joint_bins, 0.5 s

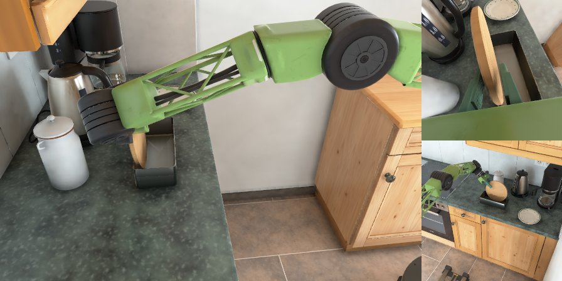R joints 2 76 36 -53 78 101, 1170 -224 140, -6 -78 -63, -100 0 9, 30. Torso joints 766. Base. Camera 1046 525 626, -9 -81 -58, -99 11 0

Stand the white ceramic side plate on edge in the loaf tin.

121 123 126 131 137 127 75 128 128 128 128
